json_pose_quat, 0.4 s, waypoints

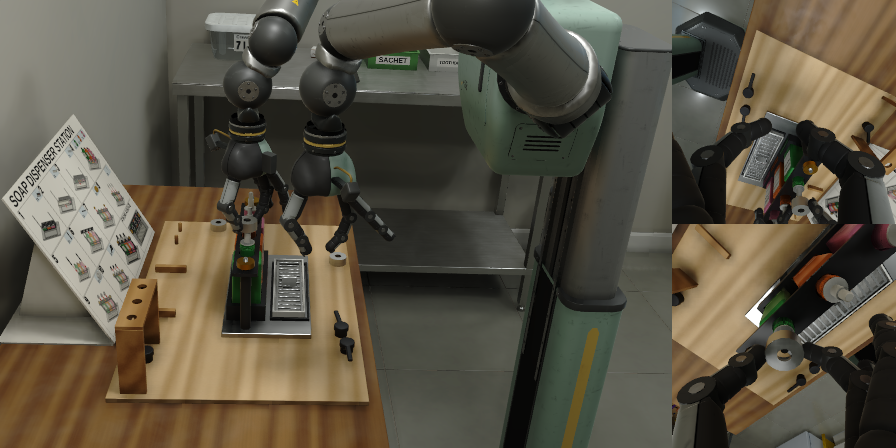R 509 72 200, -1 -1 -100, -64 -77 1, 29, tips 0 -24 144, 23 80 145, 0 23 146, -23 77 145. L 396 252 250, 0 0 -100, 94 33 0, 21, tips 0 20 145, 23 -102 129, 0 -19 147, -23 -103 129. Base. Camera 453 1257 764, -7 -90 -43, -100 5 6
{"right": {"position": [0.509, 0.072, 0.200], "rotation": [0.005, 0.940, -0.342, -0.001], "gripper": 0.029, "thumb": [0.000, -0.024, 0.144], "index": [0.023, 0.080, 0.145], "middle": [0.000, 0.023, 0.146], "ring": [-0.023, 0.077, 0.145]}, "left": {"position": [0.396, 0.252, 0.250], "rotation": [0.001, 0.580, 0.815, 0.001], "gripper": 0.021, "thumb": [0.000, 0.020, 0.145], "index": [0.023, -0.102, 0.129], "middle": [0.000, -0.019, 0.147], "ring": [-0.023, -0.103, 0.129]}, "base": [0.000, 0.000, 0.000]}

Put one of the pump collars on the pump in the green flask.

{"right": {"position": [0.508, 0.072, 0.176], "rotation": [0.004, 0.940, -0.342, -0.001], "gripper": 0.014, "thumb": [0.000, -0.008, 0.139], "index": [0.023, 0.080, 0.144], "middle": [0.000, -0.001, 0.137]}, "left": {"gripper": 0.022, "index": [0.023, -0.103, 0.129]}}
